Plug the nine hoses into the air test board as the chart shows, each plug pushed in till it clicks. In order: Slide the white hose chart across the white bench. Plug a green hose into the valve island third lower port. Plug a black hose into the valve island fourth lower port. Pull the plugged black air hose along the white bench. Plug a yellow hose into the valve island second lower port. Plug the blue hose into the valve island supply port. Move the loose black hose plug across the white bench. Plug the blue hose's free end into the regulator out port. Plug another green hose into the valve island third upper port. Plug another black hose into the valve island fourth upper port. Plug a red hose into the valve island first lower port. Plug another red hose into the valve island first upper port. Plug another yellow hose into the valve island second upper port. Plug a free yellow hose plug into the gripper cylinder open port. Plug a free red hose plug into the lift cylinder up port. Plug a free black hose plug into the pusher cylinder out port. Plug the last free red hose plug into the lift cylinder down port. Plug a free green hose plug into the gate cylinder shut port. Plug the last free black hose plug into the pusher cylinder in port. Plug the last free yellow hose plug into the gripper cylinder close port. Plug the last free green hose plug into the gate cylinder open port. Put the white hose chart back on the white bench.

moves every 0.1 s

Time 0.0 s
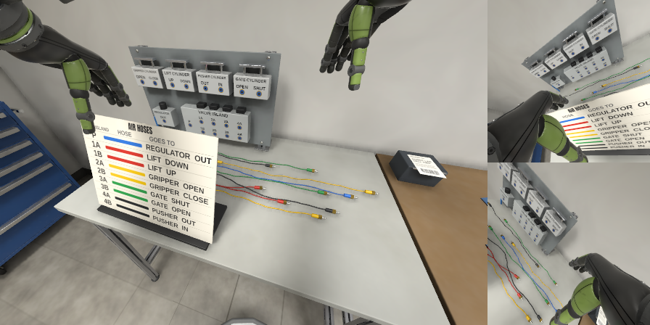C542 R546523335500600499500501600096t515488623i521606624m504606625r487607622l472604602e603512277 L435538329500600500501500400096t515512623i521394624m504394625r487393622l472396602e391501243

R500499499 L500499499
Lm500502500
Li498500500m500519499r500511501l500502501
Li496500500m500544485r500542494l502524507
Li495500500m502555462r502563467l506554496
Lm502541456r503551448l507561468
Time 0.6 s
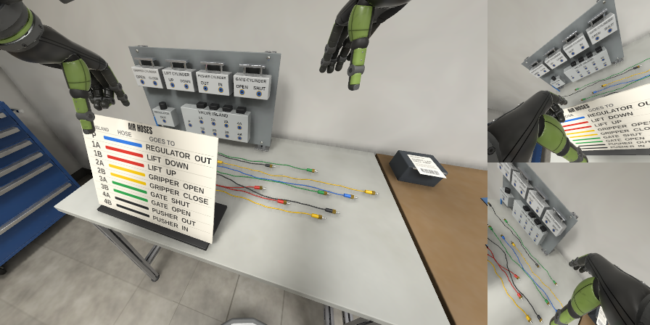C542 R546523335500600499500501600096t515488623i521606624m504606625r487607622l472604602e603512277 L435538329500600499501499400076t515512623i517395624m505447600r488449603l476437606e391501243

Li498500500m502518469l505539455
Ll501511465
Lm500501494l500499484
Rt500501500i500499500m500499500r500499500l500499500 Lt500499500i500501500m500500495r500500495l500499493
R499499499t500512501i500488501m500488500r500488500l500491505 L499497502503502501500t500488501i500511501
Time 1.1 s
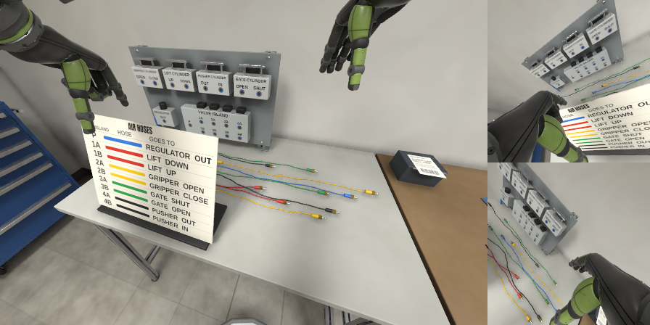C542 R546523335500600499500501600096t515489623i521604625m504606625r487606622l472603603e603512277 L435537329500600500501500400070t515511623i516396624m506456575r490460568l478461560e390501243

R496499500499500500500t500511501i500487501l500492504 L495493508506505504500t500486501i500512501
R492499500t500514501i500487501m500488500r500489500 L491489514510508507500t500486499i499515495
R489499501498500500500t500513500i500488500m500488500r500488500l501490503 L487485519515511509500t500489493i500514488
R486499501497501500500t500513500i500489500m500488500r500488500l500487502 L483480523519514513500t501487485i501514483
R483500501497501500500t500512500i500490500m500488500r500488500l500487501 L480474527523517518500t500490485i501510488
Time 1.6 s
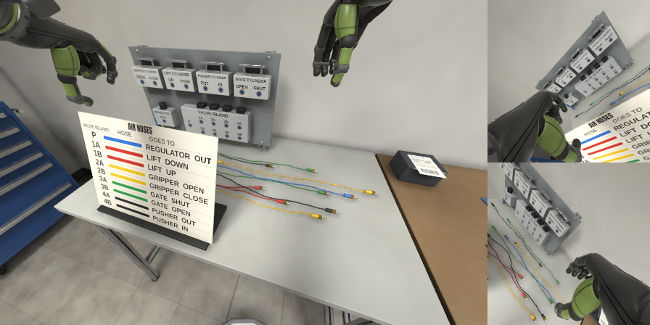C542 R540523336500600495501505600058t515510624i521583626m504584625r488585622l473584610e599510279 L428530340485595528478524405034t516488614i516422611m506456574r490460566l478461559e387504243

R480500501497501501500t500511500i500489500m500488500r500488500 L478470526525517521500t501489489i501510494
R480501501497501501500t500505500i500497500m500493500r500493500 L478468523526515523500t501490495i501509499
R481501501497501500500t501510499i500494499m500497499r500494500l500496500 L479467520525513525500t501491498i501505500
R481501501497501500500t500502500i500496500m500496500r500496500l500496500 L481466516525512526500t500497499i500503500
R481501500497501500500t500503500 L482466512524510527500
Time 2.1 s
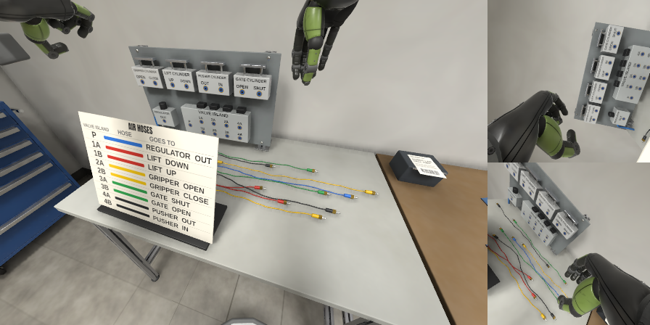C542 R529524337499599489503511599037t515521624i521573625m504574625r488573622l473575609e589507284 L416511354462558572439543434018t517476606i517431608m506456574r490460566l478461559e381511241

R481501500497502500500t501513497i500492498m500495499 L482466509524508528500t500501500
R481502500497502500500t500502500i500498500m500499500 L483466505523507529500t500501500
R481502500497502501500t500498500i500501500 L485467501523505529500t500496499i501506498m500500499r500499498l501500499
R481502499497502501500 L487468498522503530500t500498500i500501500m501500500r500499500l501500500
R482502499497502500500 L488471496522501531500t501494499i501505498m500500499r500500499l500500499
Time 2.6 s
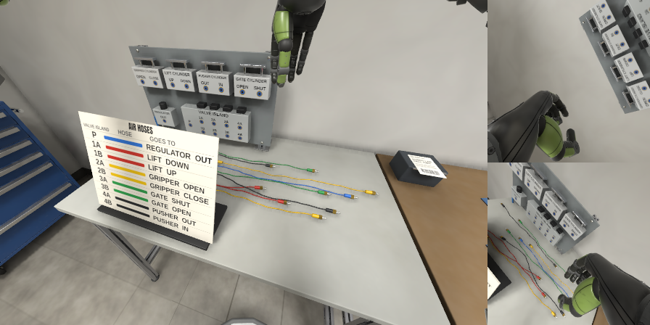C542 R518525337498599483506517598034t515523624i521571625m504572625r488572622l473575609e579506288 L407491357455498589413524456014t517475606i517434607m507456574r490460566l479461559e377518239

R482503499498503500500 L490473493522500531500t500500501i499497501m500500501r500500501l500500501
R481503499498503500500 L492476490521499531500
R481503498498503500500 L494478487520498531500
R482503498498503500500 L496481486520497531500i500499500
R483503498498503501500 L498484484520496532500
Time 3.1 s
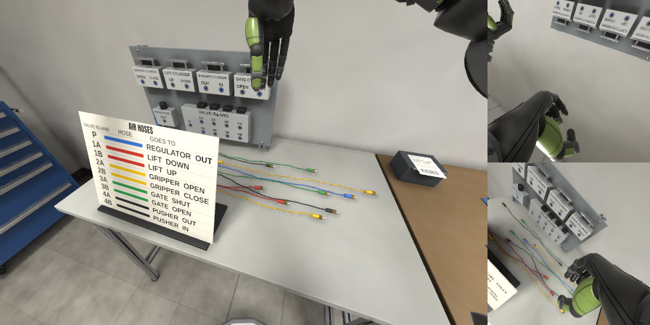C542 R507527337497598479512521597035t515522624i521572625m504572625r488572622l473575609e569505290 L403478351471441575411488456015t517474607i517432608m506456574r490460566l479461560e372529239

R483504498498503501500e482497500 L499488484520495532500
R483504498499503500500e482497500 L501492483519494532500
R483503497499503500500 L502497483519494532500
R483503497499504500500 L504501482519494532500
R484504497499504500500 L505506483518493532500
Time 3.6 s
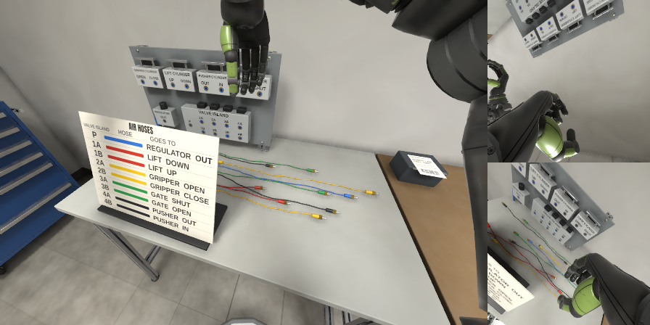C542 R497530337496597476518524595035t515522624i521572625m504572625r488572622l473575609e560504291 L405476342511412547434458437015t517474607i517432608m506456574r490460566l479461560e369542239

R484505497499504500500 L506509483518492532500
R485504497499504501500 L506514485517492533500
R485504497499504500500 L506519486517493533500
R485504497500504500500 L506523487516493533500
R485505496500504500500 L505528489516493533500
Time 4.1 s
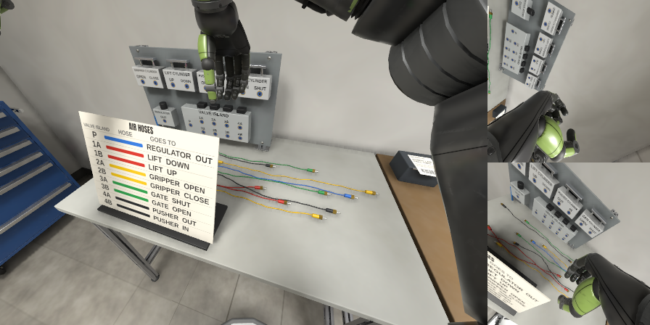C542 R488533336494597475526525593035t515522624i521572625m504572625r488572622l473575609e550505291 L409487333559423524474454415015t517475607i517432608m506456574r490460566l479461560e367551236

R486505496500504500500 L504533490515494534500
R486504496500505501500 L503537491514494534500
R486504496500504501500 L501541493513494535500
R486505496500504500500 L498546494512495535500
R486505496500505500500 L494549495511496535500
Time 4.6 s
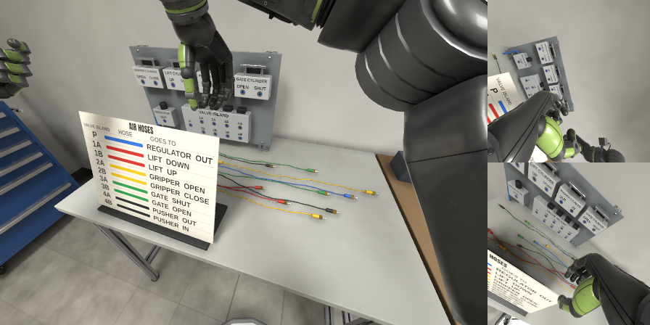C542 R479536334492597476533526591035t515522624i521572625m504572625r488572622l473575609e542506291 L410512330594469517508472404015t517475607i517432608m506456574r490460566l479461560e367559233

R486505495500504500500 L491553495509497536500
R487505495500504500500 L488557495508498537500
R488505495500505501500 L484560494506499537500
R487505495500504501500 L479563492504500537500
R488505495500504500500 L478559491502502534500
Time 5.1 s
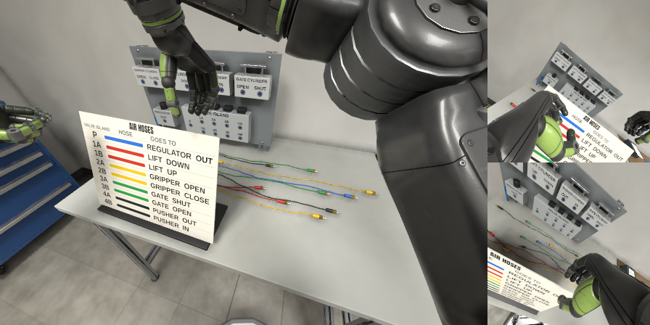C542 R471539333489596476540526588035t515522624i521572625m504572625r488572622l473575609e534508290 L401548327592534518521495402015t517475607i517432608m506456574r490460566l479461560e368569229

R490504495501503500500 L479551491500503529500
R493503496501503500500 L482540491499502522500e502507492
R496502497 L487529492498502516500
L493517494499501510500
R501500499 L498505497500500505500
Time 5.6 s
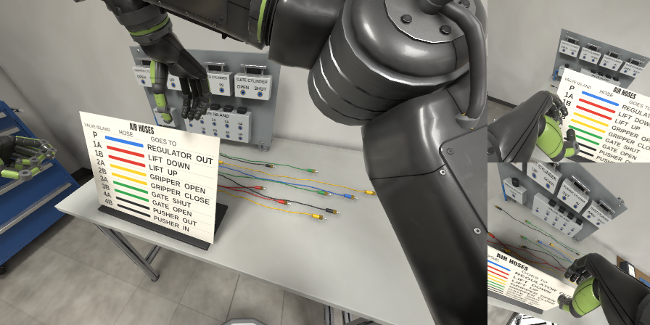C542 R468541332489597477544525586035t515522624i521572625m504572625r488572622l473575609e530509289 L392567323578561515518500402015t517475607i517432608m506456574r490460566l479461560e369573226

hold
hold
hold
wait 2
R502498497 L502497498
L503497498
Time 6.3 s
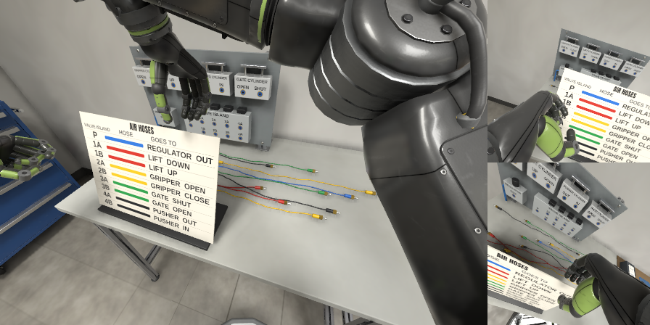C542 R468541331489597477544525586035t515522624i521572625m504572625r488572622l473575609e530509289 L392567323577562515518500402015t517475607i517432608m506456574r490460566l479461560e369573226

hold
R502499499
hold
B501500501
B507499510
B517498526
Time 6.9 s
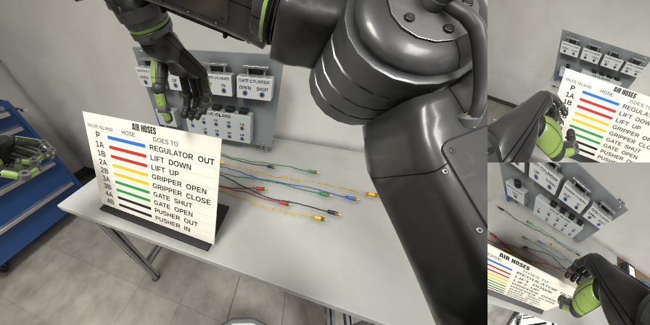C541 R468540332489597478544525586035t515522624i521572625m504572625r488572622l473575609e531509289 L393566323577562515518501402015t517475607i517432608m506456574r490460566l479461560e369574227

B528497543
B537496556
B541496562
B541496561
L500499499 B536497554
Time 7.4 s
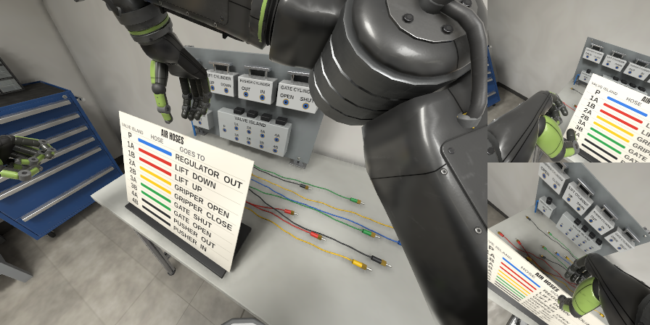C542 R468541331489597477544526586035t515522624i521572625m504572625r488572622l473575609e531508286 L392567322577562515518500402015t517475607i517432608m506456574r490460566l479461560e368573225

B528498543
B517498526
hold
hold
hold
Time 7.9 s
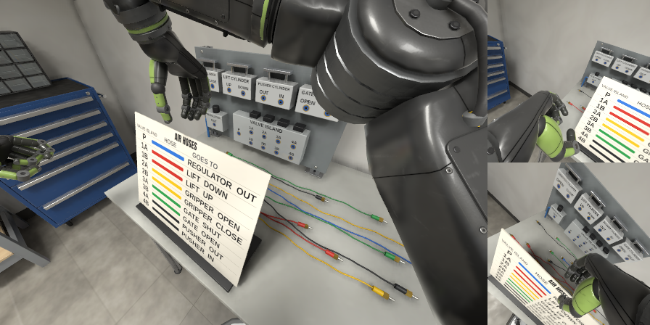C541 R468540331489597477544525586035t515522624i521572625m504572625r488572622l473575609e531508289 L393566322577562515518501402015t517475607i517432608m506456574r490460566l479461560e369574225

hold
hold
hold
hold
hold
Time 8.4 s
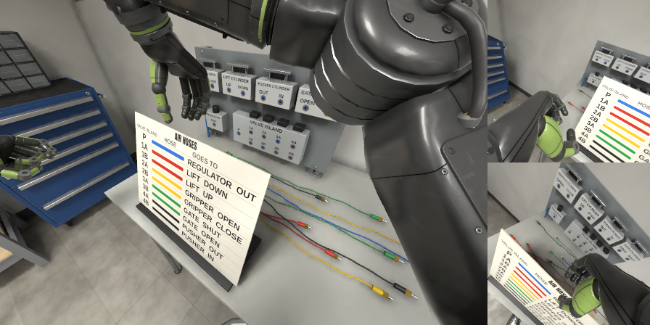C542 R468541331489597477544525586035t515522624i521572625m504572625r488572622l473575609e530509289 L393567323577562515518500402015t517475607i517432608m506456574r490460566l479461560e369573225

hold
R501504498
R501511497
R501516497
R500518497
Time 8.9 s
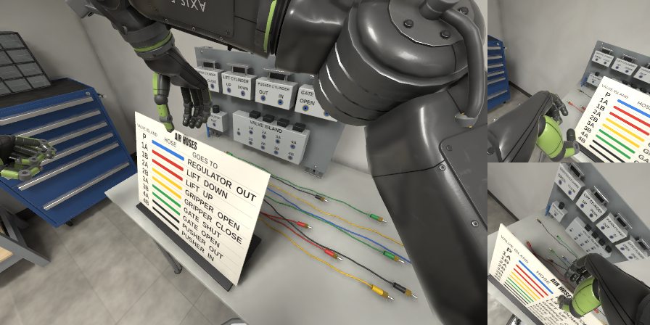C542 R468546331489597477544525586035t515522624i521572625m504572625r488572622l473575609e532510291 L393566323577562515518500402015t517475607i517432608m506456574r490460566l479461560e369573226

R500519496500501500500
R501519496
R501518496500501501500
R500516496
R501509498
